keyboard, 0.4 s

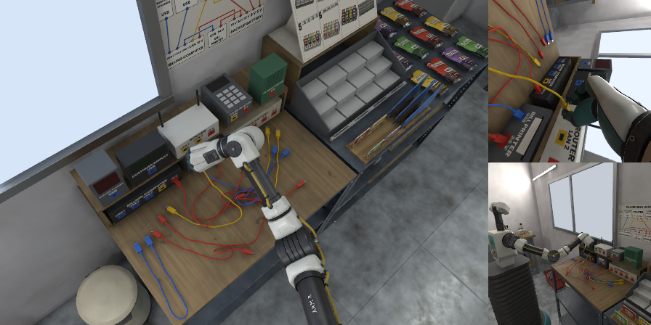R -112 964 575, -46 71 53, -75 0 -66, 4, tips 15 33 124, 16 57 126, 7 45 62, -10 43 56, -22 42 51. Base. Camera 1967, 4 86 51, 100 -5 0

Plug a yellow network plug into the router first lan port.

> a5 f1 w7 k1 j1 x4
